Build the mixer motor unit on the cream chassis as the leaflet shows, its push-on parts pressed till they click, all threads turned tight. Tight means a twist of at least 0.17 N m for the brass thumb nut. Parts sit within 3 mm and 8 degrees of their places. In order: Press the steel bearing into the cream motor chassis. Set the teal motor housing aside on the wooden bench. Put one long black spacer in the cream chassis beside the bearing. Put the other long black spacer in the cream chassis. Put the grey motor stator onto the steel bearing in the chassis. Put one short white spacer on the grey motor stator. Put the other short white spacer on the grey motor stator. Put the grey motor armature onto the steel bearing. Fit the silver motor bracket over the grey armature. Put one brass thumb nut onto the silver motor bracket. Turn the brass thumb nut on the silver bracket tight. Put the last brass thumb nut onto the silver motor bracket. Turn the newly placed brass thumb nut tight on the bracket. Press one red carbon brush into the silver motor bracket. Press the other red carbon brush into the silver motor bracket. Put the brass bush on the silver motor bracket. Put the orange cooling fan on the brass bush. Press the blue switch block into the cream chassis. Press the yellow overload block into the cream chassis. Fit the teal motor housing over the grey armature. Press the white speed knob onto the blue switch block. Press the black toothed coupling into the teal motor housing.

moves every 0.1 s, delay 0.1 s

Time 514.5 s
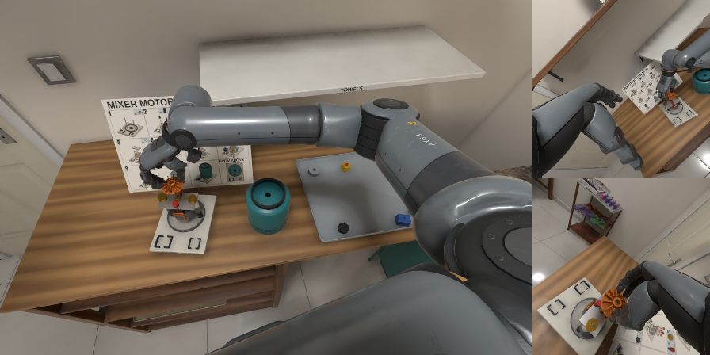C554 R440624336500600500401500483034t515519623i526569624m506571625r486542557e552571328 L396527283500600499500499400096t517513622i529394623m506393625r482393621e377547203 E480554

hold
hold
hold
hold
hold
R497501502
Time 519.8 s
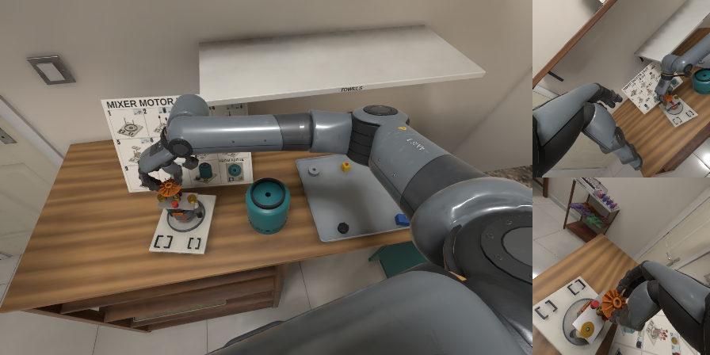C554 R436627338497600501401498484034t515519624i526569624m506570625r486543556e549574327 L396527283500600499500499400096t517513622i529394623m506393625r482393621e377546203 E480554

hold
R503502498499500498500
R505505497498500497500
R503507498
R502508500
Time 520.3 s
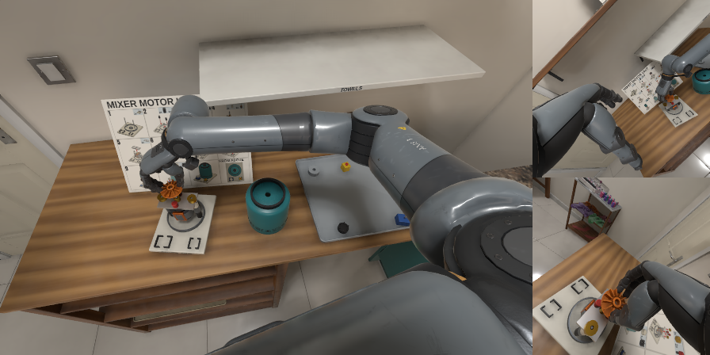C554 R437629337500600499401500484034t516519624i526569624m506570625r486543556e549574327 L396527283500600500500500400096t517513622i529394623m506393625r482393621e376547203 E480554

hold
hold
R500500499
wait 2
R500500500
R500501500
R500503500
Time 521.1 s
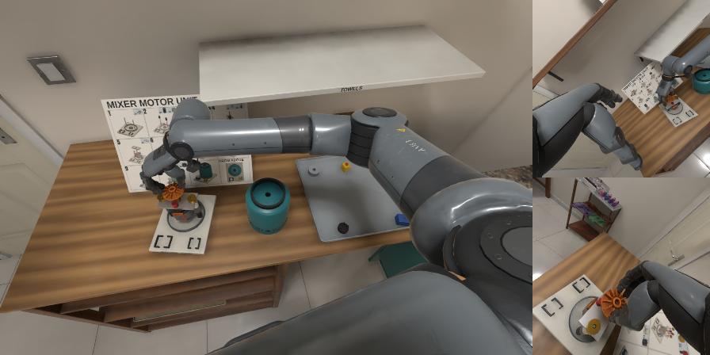C554 R437630337500600499401500484034t516519624i526569624m506570625r486543556e549575327 L396527283500600500500500400096t517513622i529394623m506393625r482393621e376547203 E480554

R500505500
R500506500
R501508500t505541485i499483495m500479491r500500501
R501511500t505545482i498481494m500477490
R501513500t506549478i498479493m500475489
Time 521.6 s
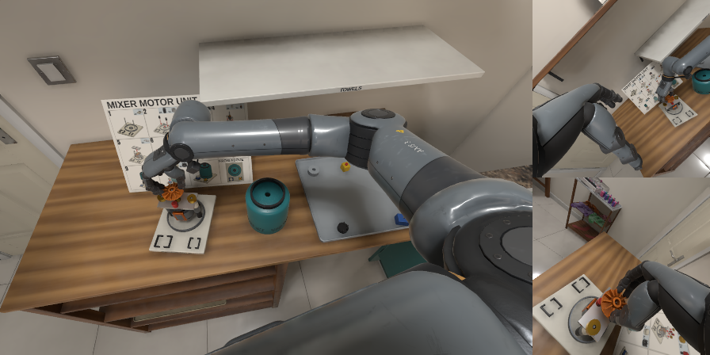C554 R437631338499600500401499484034t516519624i526569624m506570625r486543556e548576327 L396527283500600500500500400096t517513622i529394623m506393625r482393621e376547204 E480554

R502515500
R502518500
R502520500
R503522500
R503525501
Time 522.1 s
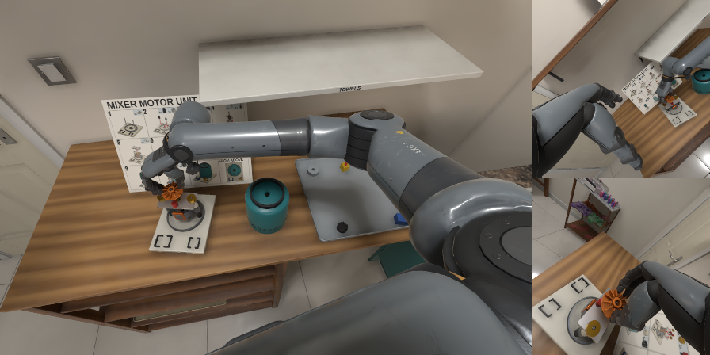C554 R436631338498600501401498484034t515519623i526569624m506570625r486543557e547576327 L396527283499600500500500400096t517513622i529394623m506393625r482393621e376547204 E480554

R503527501
R498502503500500499500
hold
hold
R500503501499500500500
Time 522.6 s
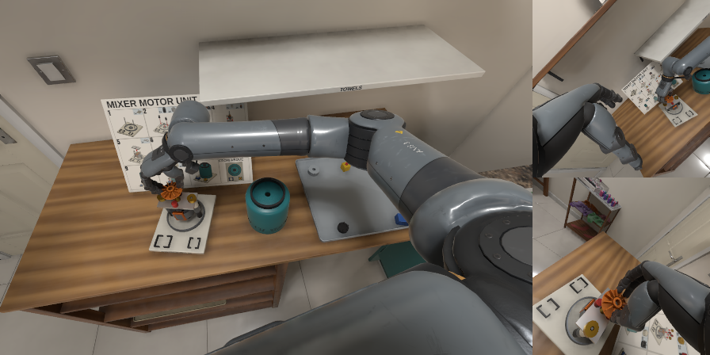C554 R436631337498600501401498484034t515519623i526569624m506570625r486543557e548576326 L396527283500600499500499400096t517513622i529394623m506393625r482393621e377547203 E480554

hold
hold
R500497500
R500492501
R499488501t507546480i498480493m500476489
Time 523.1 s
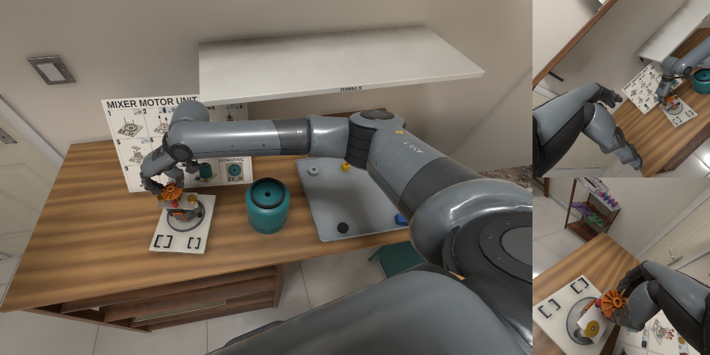C554 R436630337498600500401498484034t515519623i526569624m506570625r486543557e548576326 L396527283500600500500500400096t517513622i529394623m506393625r482393621e376546203 E480554

R500488500t506540485i499484495m500479491r500500499
R501492499t505536488i499486496m500481493
hold
hold
hold
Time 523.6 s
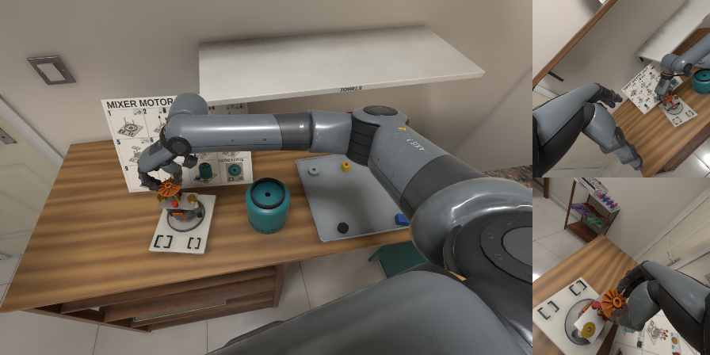C554 R436626338498600500401498484034t516519623i526569624m506571625r486543556e548574327 L396527283500600500500500400096t517513622i529394623m506393625r482393621e376546204 E480554

hold
hold
hold
R502503499
R504507499500499499500
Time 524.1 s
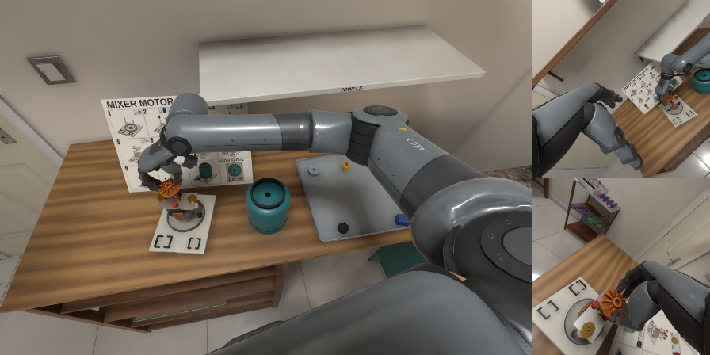C554 R436627338498600500401498484034t516519623i526569624m506571625r486543556e548574327 L396527283500600500500500400096t517513622i529394623m506393625r482393621e376547203 E480554

R503509499
R501508500
R500505500
hold
hold
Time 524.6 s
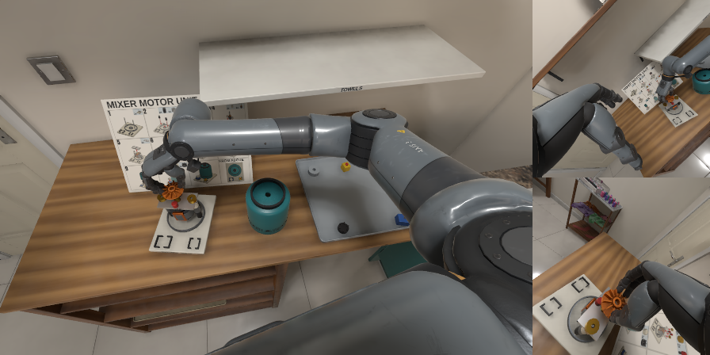C554 R437630337499600500401499483034t516519623i526569624m506571625r486543556e549576326 L396527283500600499500499400096t517513622i529394623m506393625r482393621e377547203 E480554

hold
R500501499
R500503499
R500505500
R500506500
R501507500t505538487i499485496m500480492r500500501
R501509500t505543483i499482494m500478490
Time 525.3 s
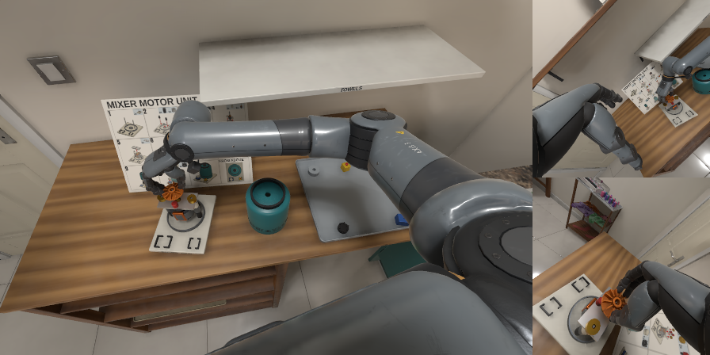C554 R437631337499600500401499483034t516519623i526569624m506571625r486543556e548576326 L396527283500600500500500400096t517513622i529394623m506393625r482393621e376547203 E480554

R501512501t506546480i498480493m500476489
R501514501t507548478i498479492m500474488
R502515501t507548479i498479493
R502515501
R502515501
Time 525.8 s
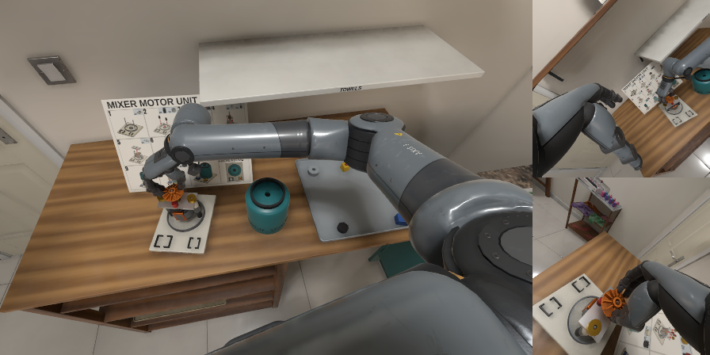C554 R437633337498600500401499483033t516520623i526569624m506570625r486543557e548577326 L396527283500600500500500400096t517513622i529394623m506393625r482393621e376547204 E480554

R502515501
R502515500
R502516500
R502516501
R502516501 L499501502
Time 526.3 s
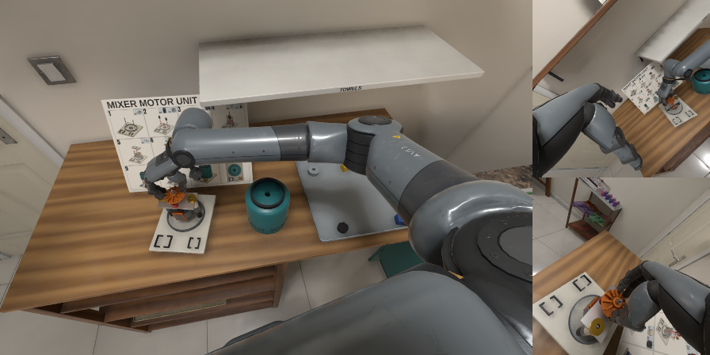C554 R436636337498600500401498483033t516520623i526569624m506570625r486543557e548578326 L396527283500600500500500400096t517513622i529394623m506393625r482393621e376547204 E480554

R502515501
R502515501
R502518501
R502520501
R502522501499500498500
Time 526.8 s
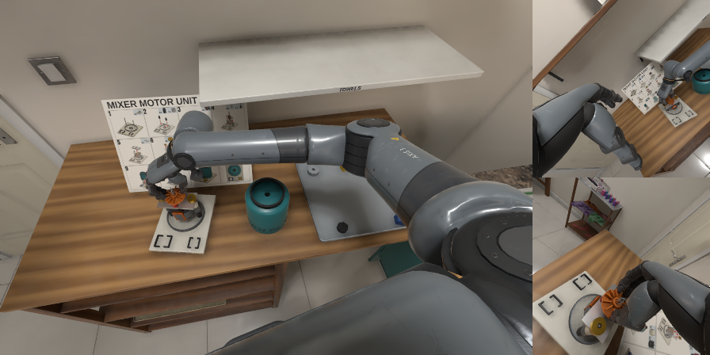C554 R436637338498600501401498483033t515520623i526569624m506570625r486543557e547579326 L396527283499600500500500400096t517513622i529394623m506393625r482393621e376547204 E480554

R502525501
R498502503500500500500
hold
hold
hold
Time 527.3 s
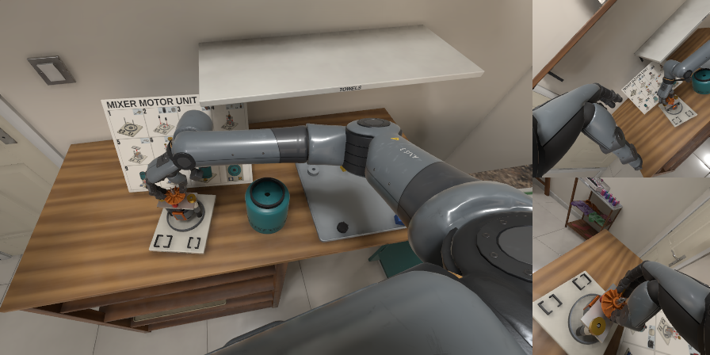C554 R436637338498600501401498483033t516519623i525569624m506570625r486543557e547579325 L396527283500600500500500400096t517513622i529394623m506393625r482393621e376547203 E480554

R499503501500500500500
hold
hold
R499501501
R499499501m500475489
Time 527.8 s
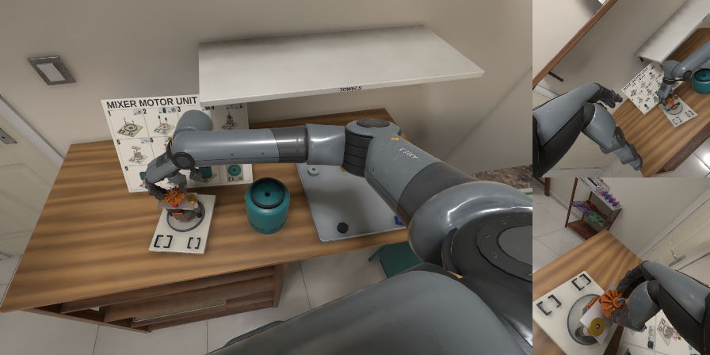C554 R436637338498600501401498483033t516519623i526569624m506570625r486543557e547579325 L396527283500600500500500400096t517513622i529394623m506393625r482393621e376547204 E480554

Rt505538487i499486496m500483493r500499502
Rt502513498i500502500m500500498r500497506
Rt501492501i501514501m500513500r500499507
R499499501t500488500i502517500m500515500r500498507
Rt500486500i502518500m500515500r500499505
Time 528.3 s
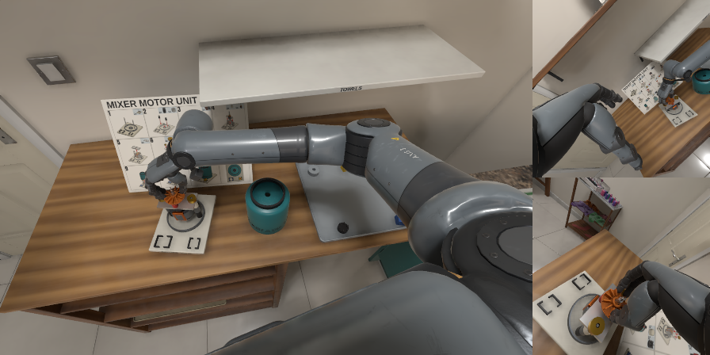C554 R436637338498600501401498483036t517520623i526571624m506574624r487541562e547579325 L396527283500600500500500400096t517513622i529394623m506393625r482393621e376547203 E480554

Rt500487499i501507500m500506500
Rt499489499i500501500
Rt499490499i500498500
Rm500499500
hold
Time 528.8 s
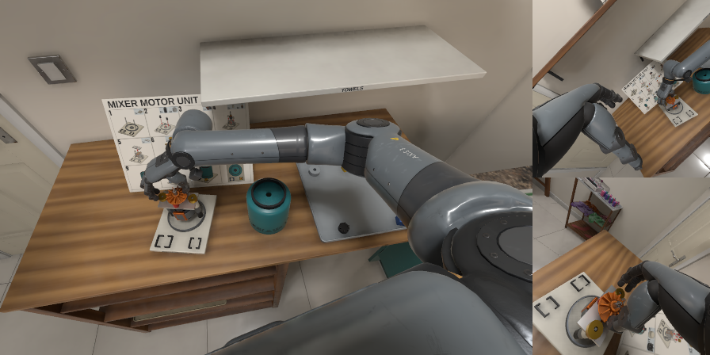C554 R436637338498600500401498483060t518509623i527586625m506586624r487540566e548579325 L396527283500600500500500400096t517513622i529394623m506393625r482393621e377547203 E480554

Rt498492500 L502500501
Rt498492500
Rt498492500
R504500502
hold
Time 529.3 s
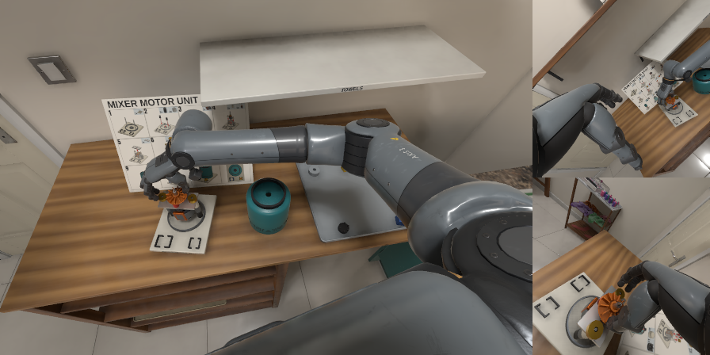C554 R436637338497600500401498483061t517508624i527586625m506586624r487540566e548579325 L396527283500600500500500400096t517513622i529394623m506393625r482393621e377547203 E480554

R502498502
R501496501t498491499 L501500500
R501494501
R502493501
R502492501t498492499 L502499499
